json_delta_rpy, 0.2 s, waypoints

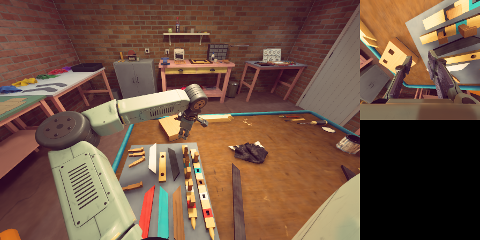R 631 -284 167, 34 -4 -94, -63 73 -26, 38. Base. Head -29 36. Camera 233 -42 578, 71 -39 -58, -48 -88 0

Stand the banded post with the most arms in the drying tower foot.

{"arm": {"position": {"x": -14.1, "y": 7.2, "z": 0.7}, "rotation": {"roll": 2.7, "pitch": -0.2, "yaw": -9.0}}, "head": {"pan": 0.1, "tilt": 0.0}}
